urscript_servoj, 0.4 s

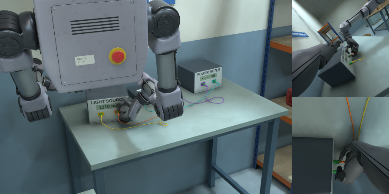R joints 6 9 88 55 -80 132, 496 -165 57, 54 83 -14, -36 8 -93, 9, tips 16 29 109, 22 63 110, 5 43 74, -11 40 67, -27 38 59. L joints 24 -7 81 55 -94 -76, 521 25 142, 4 -42 -91, -2 91 -42, 22, tips 56 -104 74, 30 -138 103, 5 -144 112, -20 -145 98, -44 -122 85. Torso joints 606. Base. Camera -970 153 789, 87 -28 -40, -32 -95 -3
servoj([0.1021, 0.1549, 1.5313, 0.9562, -1.4033, 2.2964]) # right
rq_move(232) # right
set_thumb([0.016, 0.029, 0.109]) # right
set_index([0.022, 0.063, 0.110]) # right
set_middle([0.005, 0.043, 0.074]) # right
set_ring([-0.011, 0.040, 0.067]) # right
set_little([-0.027, 0.038, 0.059]) # right
servoj([0.4178, -0.1201, 1.4142, 0.9642, -1.6363, -1.3341]) # left
rq_move(197) # left
set_thumb([0.056, -0.104, 0.074]) # left
set_index([0.030, -0.138, 0.103]) # left
set_middle([0.005, -0.144, 0.112]) # left
set_ring([-0.020, -0.145, 0.098]) # left
set_little([-0.044, -0.122, 0.085]) # left
set_torso([0.606])
set_base([0.000, 0.000, 0.0000])

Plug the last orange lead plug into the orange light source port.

servoj([-0.0932, 0.2725, 1.8415, 1.0443, -1.4251, 2.4304]) # right
rq_move(231) # right
set_thumb([0.016, 0.029, 0.108]) # right
set_index([0.022, 0.064, 0.110]) # right
set_middle([0.005, 0.043, 0.075]) # right
servoj([0.2927, -0.1179, 1.6805, 0.9631, -1.7400, -1.2255]) # left
rq_move(179) # left
set_thumb([0.055, -0.104, 0.074]) # left
set_index([0.030, -0.142, 0.098]) # left
set_middle([0.005, -0.153, 0.102]) # left
set_ring([-0.020, -0.145, 0.097]) # left
set_base([0.000, 0.000, 0.0001])
